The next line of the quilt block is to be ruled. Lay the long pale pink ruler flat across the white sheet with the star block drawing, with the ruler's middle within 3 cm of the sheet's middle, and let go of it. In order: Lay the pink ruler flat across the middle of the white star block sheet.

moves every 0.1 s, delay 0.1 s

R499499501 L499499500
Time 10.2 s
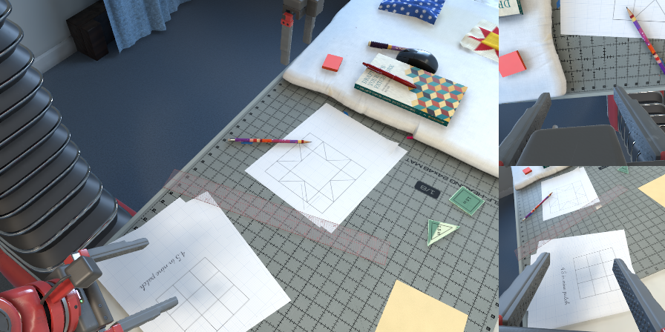C551 R468644321557560556549529418080e403578319 L525653455500600500441500419080e477591457

Re502509503
Re501516506 L498499501e502500497
Re500523509 L498499501e501501499
R499498500e498528509
Re496529507
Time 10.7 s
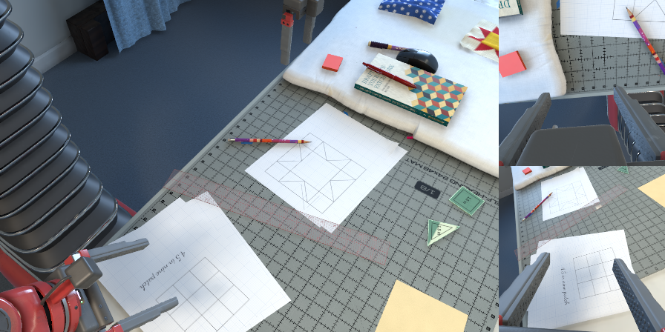C551 R468644321557560556549529418080e403583322 L525653455500600500441500419080e477591457

Re493530504
Re491528501
Re491526498
Re490524496
Re489522494
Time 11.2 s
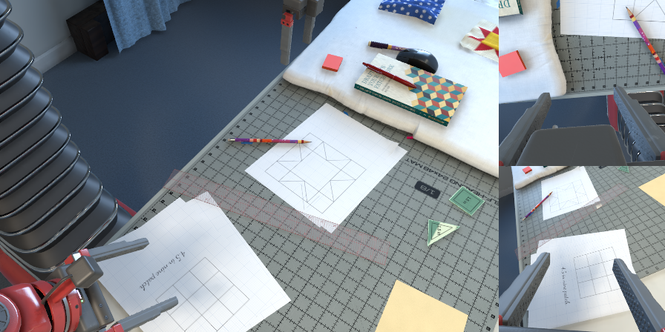C551 R468644321557561556549529418080e400594323 L525654455500600500441500419080e477591457

Re489522492
R498498501e490519491
Re491516492
Re493513492
R499498501
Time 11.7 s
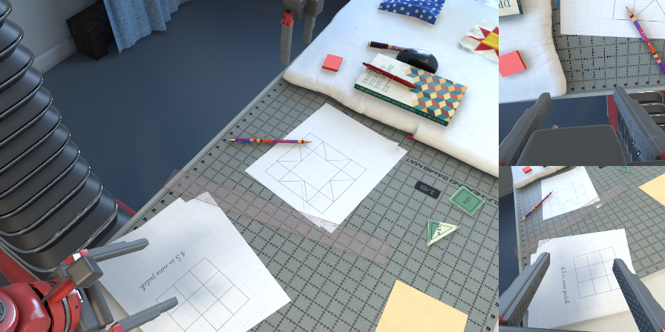C551 R467645322557561556549529418080e395602320 L525654455500600500441500419080e477591457

Re496507494
hold
Re496505494
hold
hold
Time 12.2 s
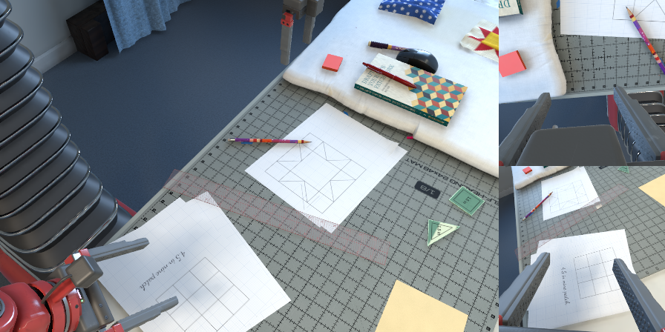C551 R467645322557560556549529418080e393605319 L525654455500600500441500419080e477591457

Re498497495
hold
Re497492494
Re497489495
R499498500e496485494
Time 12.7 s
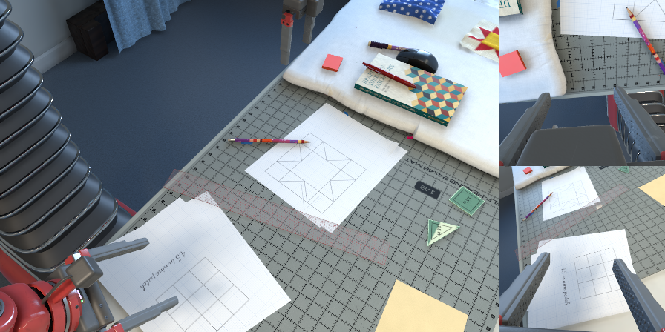C551 R468645322557560556549530418080e392604317 L525653455500600500441500419080e477591457

Re496482493
R499503505499502501460e495491501
R502510514497506503460e497508518
R504517525496509505460e501525540
R507519533495511505460e507531557
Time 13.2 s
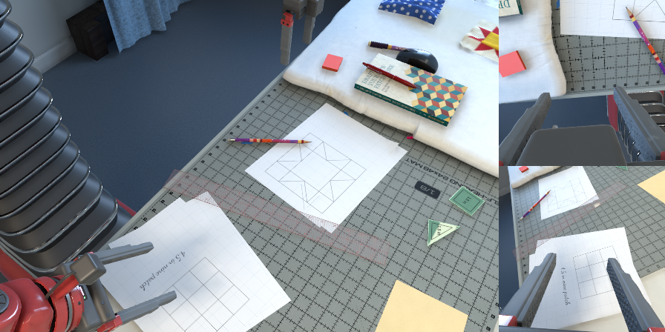C551 R468648325557563552545529416050e391604321 L525653455500600500441500419080e477591457

R508519536495513505500e516531569
R508517535494514505500
R504517535494515505500
R500520536495515507500
R498524541495517508500
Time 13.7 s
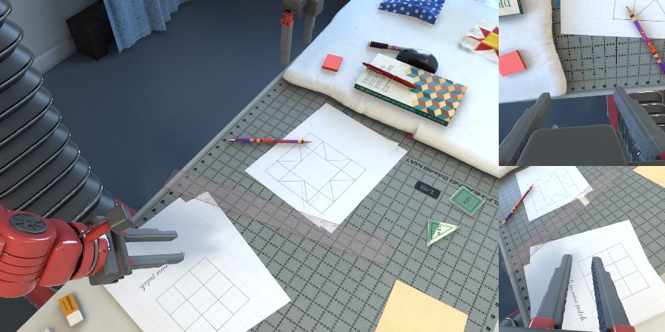C551 R471655339561570536527525407024e400616352 L525654455500600500441500419080e477591457

R496527548494518510500
R495529553492520511500
R493530557491522512500
R493529559490522512500
R492528559490522511500e492507597
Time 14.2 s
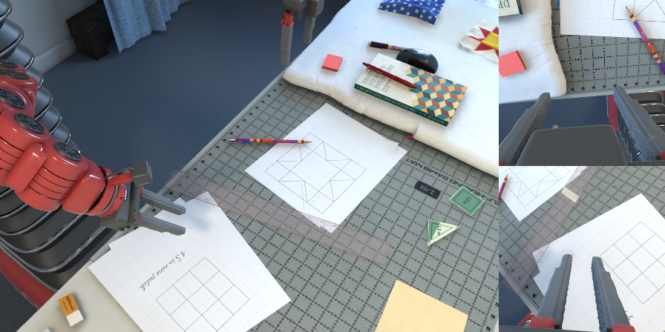C551 R470666358558580514497519402024e405622390 L525654455500600500441500419080e477591457

R493527559489521510500e487510587
R494527558490520510500e483510577
R497526556490518509500
R500525551491516508500
R502522543493513506500
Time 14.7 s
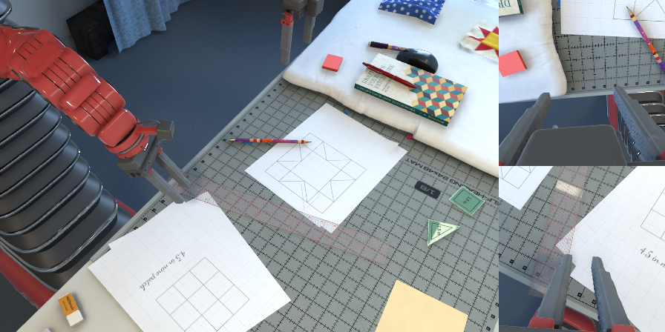C551 R469677380546588489469505405024e400625420 L525654455500600500441500419080e477591457

R502518534
R503513523498504501500
hold
hold
R499500502
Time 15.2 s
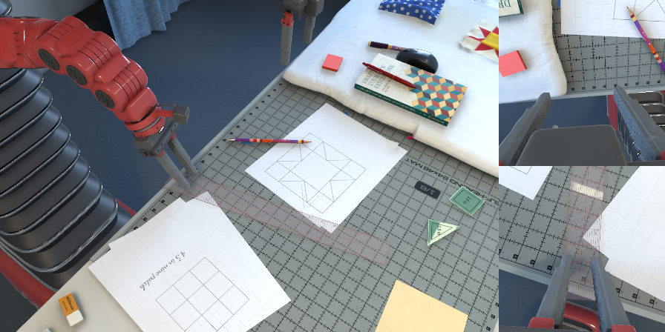C551 R470683389542589483462500408024e398627427 L525654455500600500441500419080e477591457

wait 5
R498498499
hold
hold
R498498500
hold
hold
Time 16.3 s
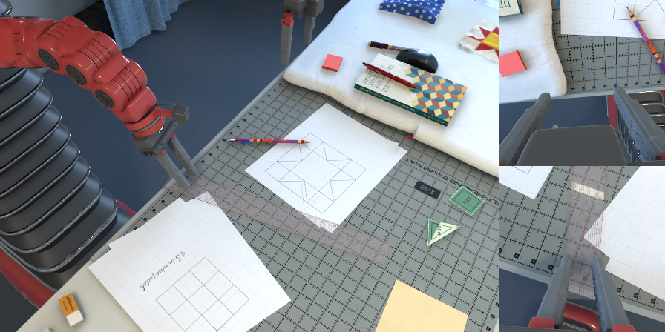C551 R470683389542589483462500407024e398626427 L525654455500600500441500419080e477591457

hold
R499504499
R499509499
R499511499500501500500
R498510500
R495506501
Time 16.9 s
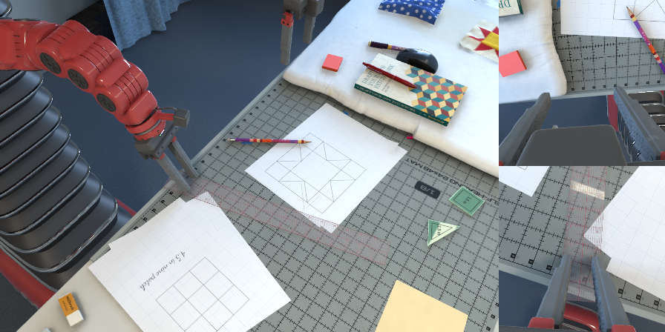C551 R470686389542589482461500408024e398628426 L525654455500600500441500419080e477591457

R490503503
R484501506
R479501508
R479501508
R480500506
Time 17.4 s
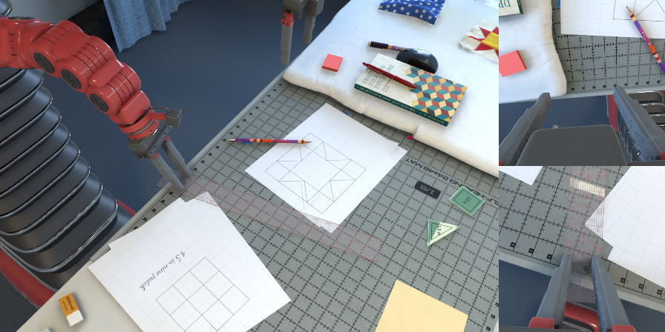C551 R465686391543589482461500408024e393628430 L525654455500600500441500419080e477591457

R482498506
R482495507500500501538e486501508
R479494509
R476493509
R480495507
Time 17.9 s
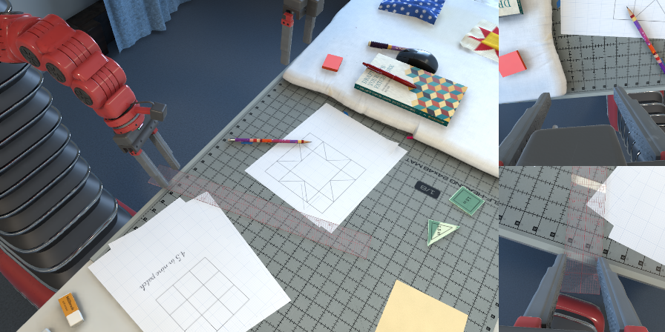C551 R457685394542589482461500408053e387628434 L525654455500600500441500419080e477591457

hold
hold
hold
hold
hold
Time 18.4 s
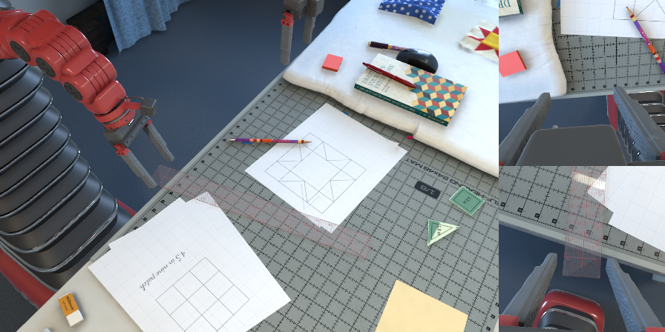C551 R455685396542589482461500408062e385628435 L525654455500600500441500419080e477591457

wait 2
R499503499500499499500
R499507498
R499509498
R499508499
hold
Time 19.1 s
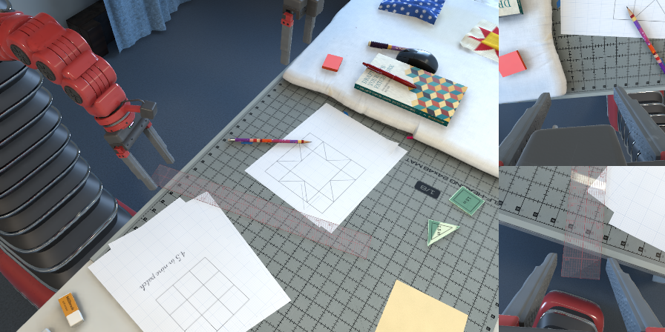C551 R455687395542589482462500408062e384629435 L525654455500600500441500419080e477591457

hold
hold
R498500500500500500481
hold
hold
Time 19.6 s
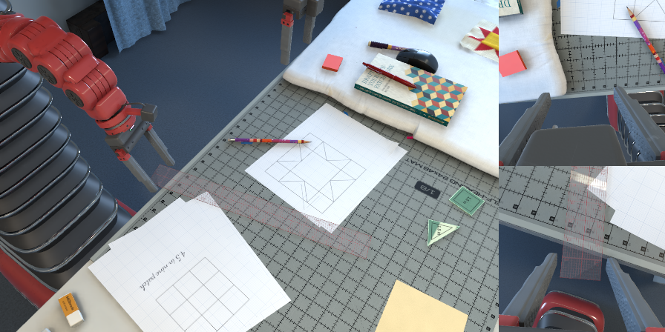C551 R455688395542589483462500408059e384629435 L525654455500600500441500419080e477591457

hold
R499497500
R499491500
R501483500
R510475503500500500490
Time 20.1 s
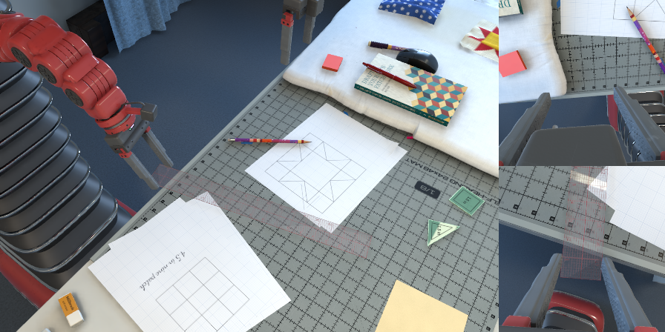C551 R455686395542589483462500408050e384628435 L525654455500600500441500419080e477591457

R519470505
R519475505
R511485503
R504493501500500499500
hold
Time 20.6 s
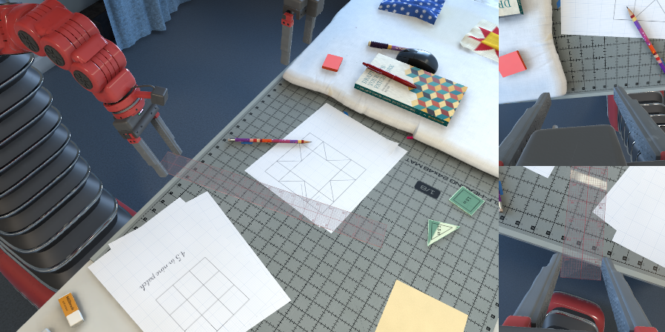C551 R460679397542589483462500408050e390625435 L525654455500600500441500419080e477591457

hold
hold
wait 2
R509496503500495499500
R520494507500491499500
R534492512500486500500
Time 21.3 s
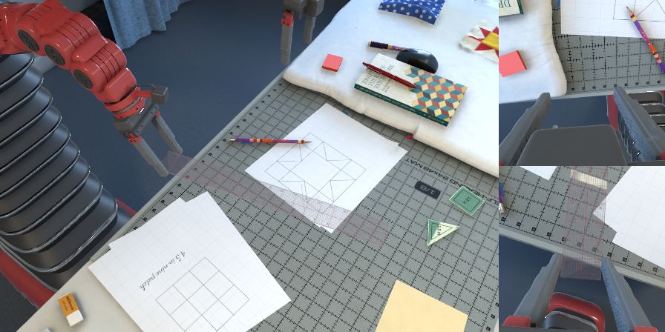C551 R462678397543589483464500407050e391624434 L525654455500600500441500419080e477591457

R544494516500483500500
R552498518500481499500
R555503519500480499500
R547511516501482499500
R536518513501484499500
